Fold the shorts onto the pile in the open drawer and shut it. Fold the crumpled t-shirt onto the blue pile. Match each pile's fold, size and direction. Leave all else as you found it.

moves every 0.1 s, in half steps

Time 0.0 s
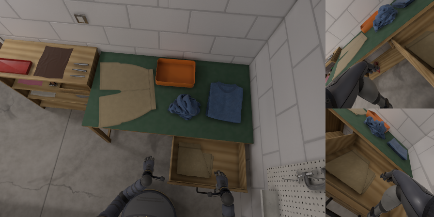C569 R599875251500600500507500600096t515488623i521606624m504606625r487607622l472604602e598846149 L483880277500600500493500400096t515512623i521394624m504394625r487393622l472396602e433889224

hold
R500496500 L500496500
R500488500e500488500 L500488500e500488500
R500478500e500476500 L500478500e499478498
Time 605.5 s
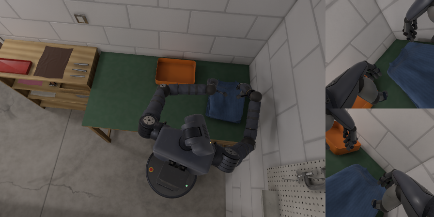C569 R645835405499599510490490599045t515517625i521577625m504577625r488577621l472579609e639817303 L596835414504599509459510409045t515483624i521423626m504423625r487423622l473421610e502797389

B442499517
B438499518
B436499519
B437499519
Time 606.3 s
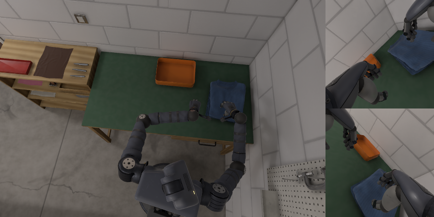C569 R612835368498599511479489597045t515517625i521577625m504577625r488577621l472579609e618817266 L562834371503599510469511405045t515483624i521423626m504423625r487423622l473421610e472797337

B470500508
B481500504
hold
hold
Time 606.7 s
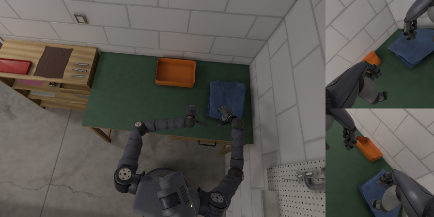C569 R607834361498599511478489597045t515517625i521577625m504577625r488577621l472579609e615817259 L557834363503599510471511405045t515483624i521423626m504423625r487423622l473421610e468797327

hold
hold
hold
hold
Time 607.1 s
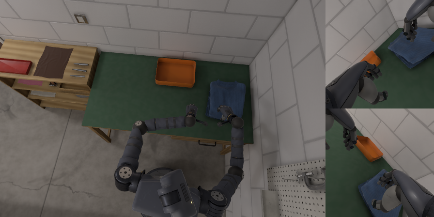C569 R607835362498599510478490597045t515517625i521577625m504577625r488577621l472579609e615817260 L558835364503599510471510405045t515483624i521423626m504423625r487423622l473421610e468797327

hold
hold
hold
hold
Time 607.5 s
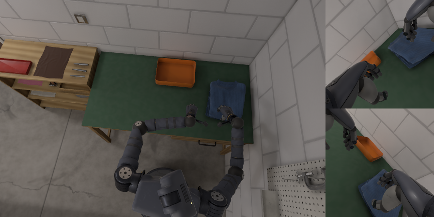C569 R607835362498599510478490597045t515517625i521577625m504577625r488577621l472579609e615817260 L558835364503599510471510405045t515483624i521423626m504423625r487423622l473421610e468797327

hold
hold
hold
hold
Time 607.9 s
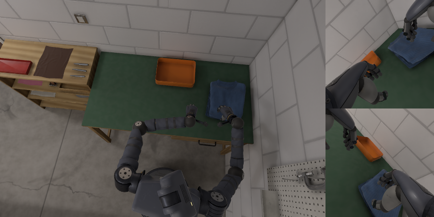C569 R607835362498599510478490597045t515517625i521577625m504577625r488577621l472579609e615817260 L558835364503599510471511405045t515483624i521423626m504423625r487423622l473421610e468797327

hold
hold
hold
hold
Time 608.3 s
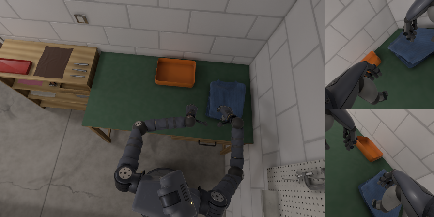C569 R607835362498599510478490597045t515517625i521577625m504577625r488577621l472579609e615817260 L558835364503599510471510405045t515483624i521423626m504423625r487423622l473421610e468797327

hold
hold
hold
hold
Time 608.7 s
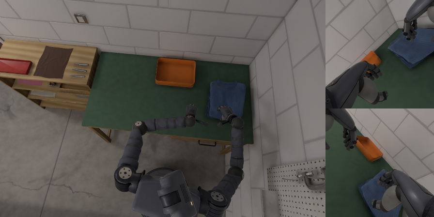C569 R607835362498599510478490597045t515517625i521577625m504577625r488577621l472579609e615817260 L558835364503599510471510405045t515483624i521423626m504423625r487423622l473421610e468797327

done
